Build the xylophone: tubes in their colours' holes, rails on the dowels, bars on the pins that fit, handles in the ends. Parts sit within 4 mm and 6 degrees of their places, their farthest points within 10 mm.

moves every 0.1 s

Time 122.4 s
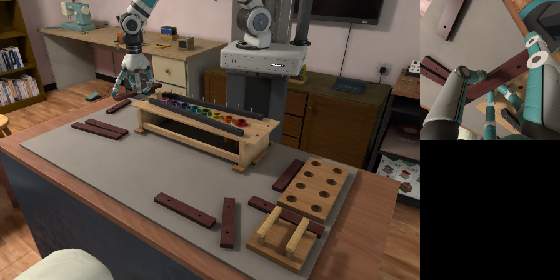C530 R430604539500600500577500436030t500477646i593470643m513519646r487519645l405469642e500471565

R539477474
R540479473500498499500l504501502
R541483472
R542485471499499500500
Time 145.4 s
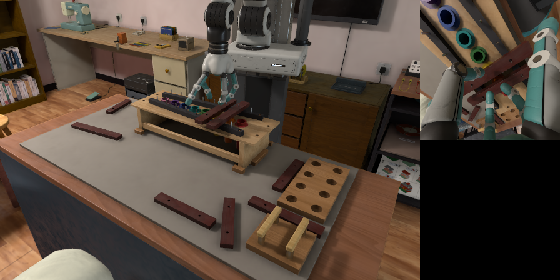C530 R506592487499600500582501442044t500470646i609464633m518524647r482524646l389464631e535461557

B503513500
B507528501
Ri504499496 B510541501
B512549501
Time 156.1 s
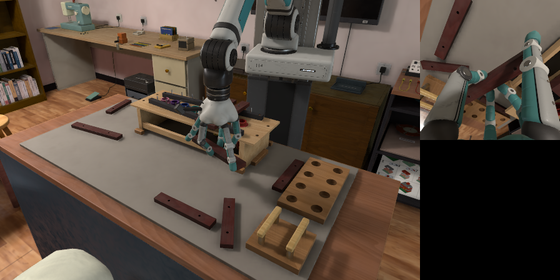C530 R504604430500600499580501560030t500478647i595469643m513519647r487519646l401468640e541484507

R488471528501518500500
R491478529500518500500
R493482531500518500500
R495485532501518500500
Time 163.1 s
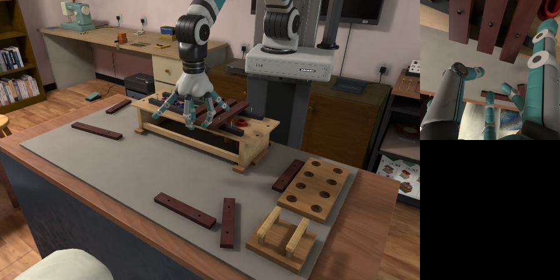C530 R489596449500600501525501403045t500470646i609465633m518525647r482524647l388464630e537477518

R494513462499519501500
R494515462499519500500
R494517462499519500500
R494518463499519500500
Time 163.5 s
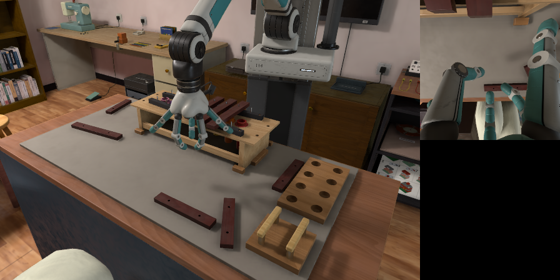C530 R486603431500600500496500400045t500470646i609465633m518525647r482524647l388464630e533490506

R495520463499518500500
R495521463499518500500
R495522463499519501500
R495521464499519501500
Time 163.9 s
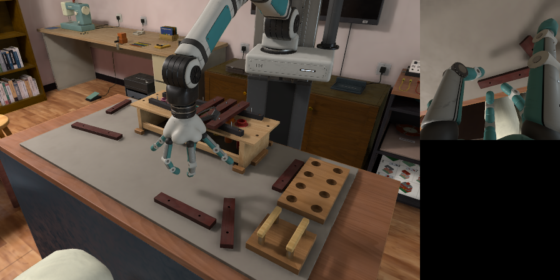C530 R484613414500600500467500405045t500470646i609465633m518525647r482524647l388464630e530507495

R496520467500517500500
R495518471499515500500
R496514477499512500500
R498509485499508500500
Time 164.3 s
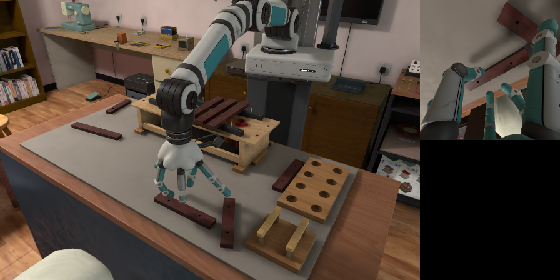C530 R482621401500600501447501416045t500470646i609465633m518525647r482524647l388464630e528529488

R499504493
hold
hold
hold
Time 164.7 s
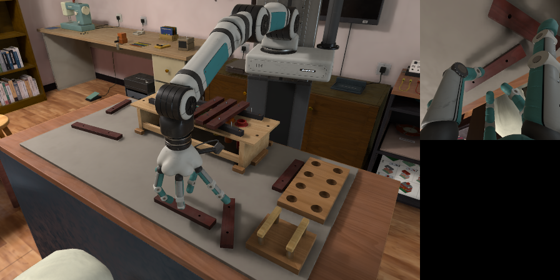C530 R482622399500600500444500417045t500470646i609465633m518525647r482524647l388464630e528534487

hold
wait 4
R501499502
hold
R501498502
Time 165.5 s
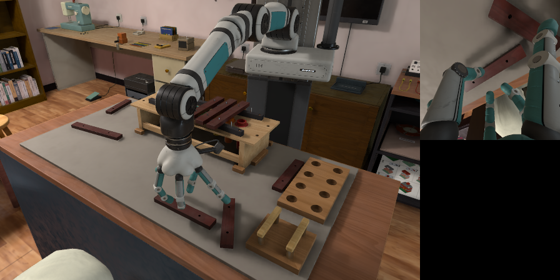C530 R482623399500600500444500417045t500470646i609465633m518525647r482524647l388464630e528533487

hold
hold
R500504501
R500510501
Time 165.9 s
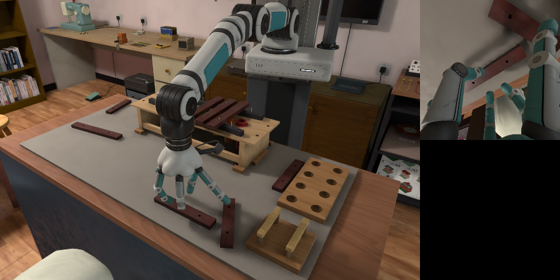C530 R482624399500600500444500417045t500470646i609465633m518525647r482524647l388464630e528534487

R500518502
R500523502
R500519501
R501512501
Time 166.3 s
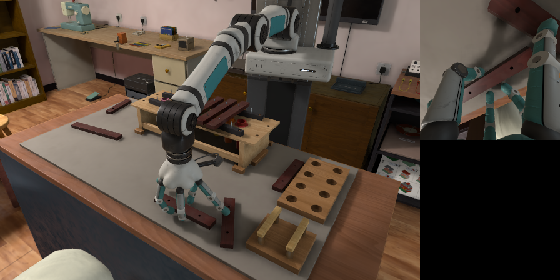C530 R482632399500600500444500417045t500470646i609465633m518525647r482524647l388464630e528540486

R501505502
hold
hold
hold
R500499501t500503500i504498496m497497500r502497500l499500499
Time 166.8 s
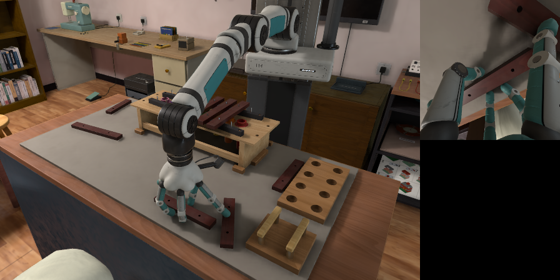C530 R483633399500600500444500417045t500470646i609465633m518525647r482524647l388464630e528541486

R500500501t500507500m495494500r504494500
Rt500510500m494491500r506492500
Rt500506500m496495499r503496500
Rt500503498i501500499m497496497r502497498l499499499
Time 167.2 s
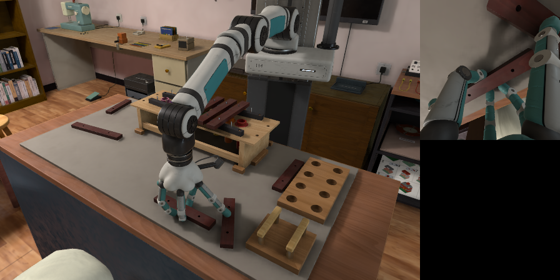C530 R482633399500600499444500417033t500476647i611464631m515520648r486520647l389464631e528542486

Rt500506496i498501501m496494496r503494496l501500501
R500499502t500510494i495502504m495492495r505491495l505501504
R500493502i494502505m496493497r504492496l507503506
R500485503i495501504l507503506
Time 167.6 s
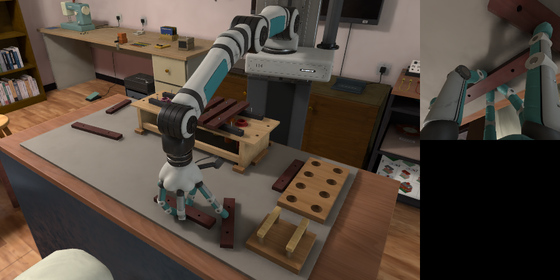C530 R482633399500600500444500417030t500477646i604466637m513519646r487519646l393465634e528541486

R501474510500497501500i497501502l506502505
R503466519500492500500m498493497l506502504
R504463528500488500500i499501501l504501502
R504467535500485500500i497501502r502492496
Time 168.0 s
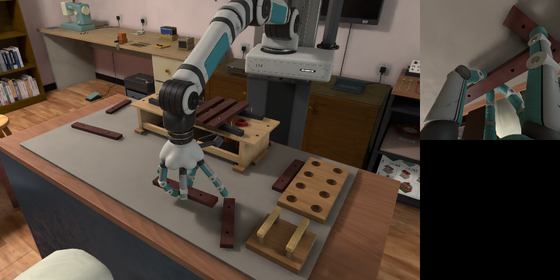C530 R483620406500600500453499411030t500477646i601467639m513519646r487519646l401468640e529519490

R504470538500483500500i496501503l504501502
R504472540501482500500i498500501l507502504
R504473541501482500500
R504473541501482500500i501500499m499493497r502492497l506502503
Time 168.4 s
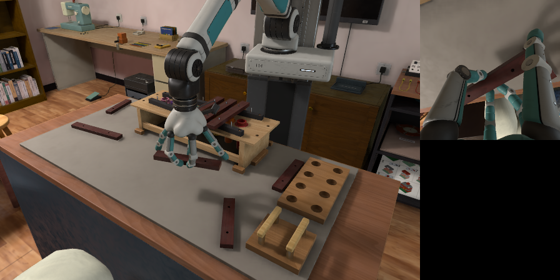C530 R485608423499600499479499402030t500477646i597468642m512519646r487518645l406469643e532497501

R504474541501482500500
R504475541501482500500t500510495r501492497l503501501
R503478541501482499500
R502481542501482499500
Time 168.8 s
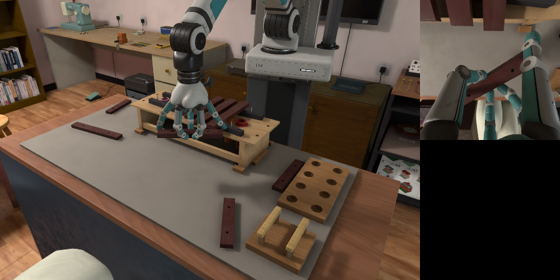C530 R486598441499600499506499400030t500477646i595469643m513519646r487518646l410471645e535482514

R502484542501482500500
R502486542501482500500
R502489541501482500500m500493498r501491497l501500500
R501491542500482500500
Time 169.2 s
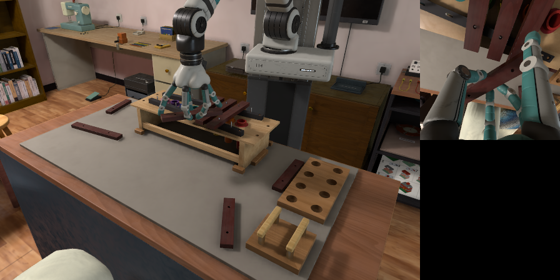C530 R487592459499600500534500406030t500477646i595469643m513519646r487518646l411471645e539472526

R501493542500482500500
R500494542501482500500
R500495543501481500500
R501496543501481500500
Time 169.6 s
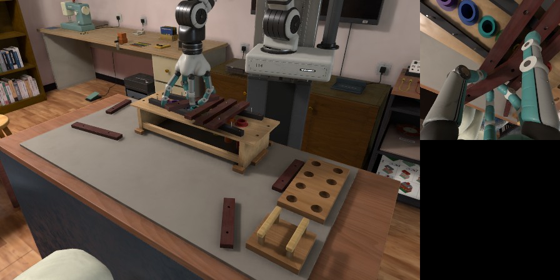C530 R487590478499600500559500419030t500476646i595469643m513519646r487518646l412471645e543466537

R501498542501482500500
R501500542501482500500
R500505538500484500500
R500512531500487500500
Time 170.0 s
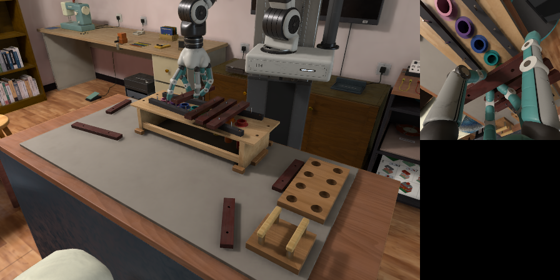C530 R487590495499600500578500437030t500476646i595469643m513518646r487518646l412471645e547462546

R500515519501492500500t500511495m501493498r500491496
R500513508
R501508502500499500500
hold
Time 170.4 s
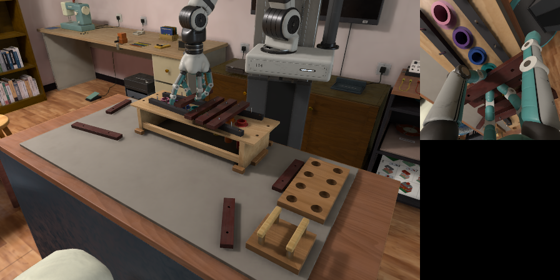C530 R487596500500600500582500443030t500476646i595469643m513518646r487518646l412471645e545463545

R500499501
hold
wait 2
R500499500
R500500499m502493498r499491497
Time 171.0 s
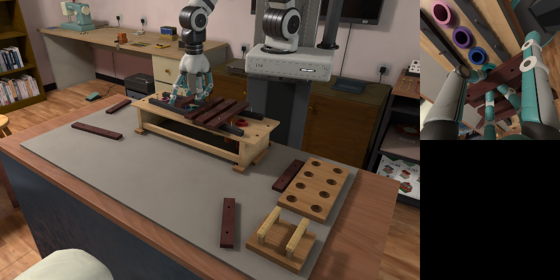C530 R487596500500600500582500443030t500476646i595469643m513518646r487518645l412471645e545463545

hold
hold
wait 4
R501502502
R501505502
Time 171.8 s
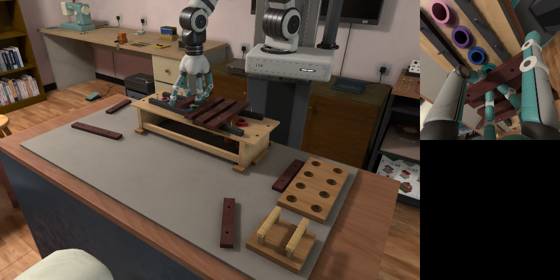C530 R487597500500600500582500443030t500476646i595469643m513518646r486518646l412471645e545463545

R501506502
R501505501m503493499
R500503501
hold
